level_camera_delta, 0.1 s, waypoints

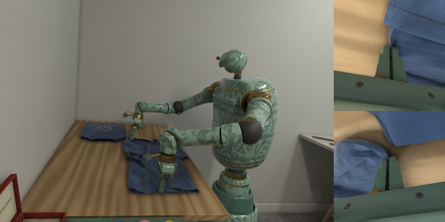R -165 495 1532, -16 90 -41, -17 39 91, 3. L 31 500 944, -7 100 -1, -18 0 98, 2. Base. Camera 1319, 2 19 98, 99 -11 0

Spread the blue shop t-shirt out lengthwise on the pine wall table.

R500501500500500501499 L500500499500500501501 B500500500
